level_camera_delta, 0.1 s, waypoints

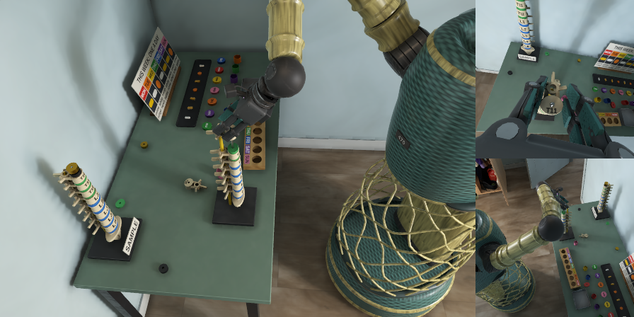R -74 669 667, -62 77 17, 26 0 97, 38. Base. Camera 1063, -5 77 64, 100 7 0

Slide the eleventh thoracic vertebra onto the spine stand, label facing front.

R500550500500500500490 B500500500
